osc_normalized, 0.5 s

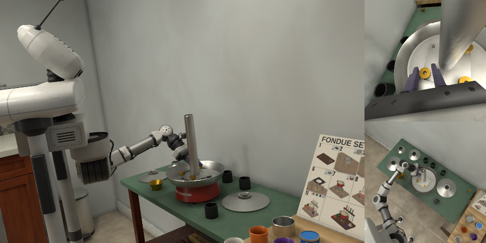R 676 372 122, 52 -50 -69, -70 -71 -1, 31. Base. Camera 343 -1229 652, 17 97 -19, 97 -20 -11

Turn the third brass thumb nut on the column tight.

[-0.095, 0.131, -0.006, 0.000, 0.000, 0.000, 0.46, 0.000, 0.000, 0.000]
